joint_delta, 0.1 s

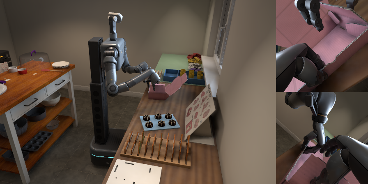R joints 5 40 -11 123 91 -73 -55, 442 -104 122, 7 39 -92, 2 92 39, 71, tips 17 1 123, 27 88 125, 6 88 124, -13 40 67. L joints 6 18 -54 123 -7 -92 50, 401 8 50, -13 2 -99, -98 14 13, 0, tips 17 -37 123, 24 -51 124, 6 -50 124, -13 -48 120. Torso joints 735. Base. Camera 449 -1839 891, -8 90 -44, 99 10 2

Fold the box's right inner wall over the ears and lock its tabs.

R496511525511523489504493t501508500i500500500m500500500r500500500 L499499499492505503500501t506464481i498523487m500508496r500502499 B500500500
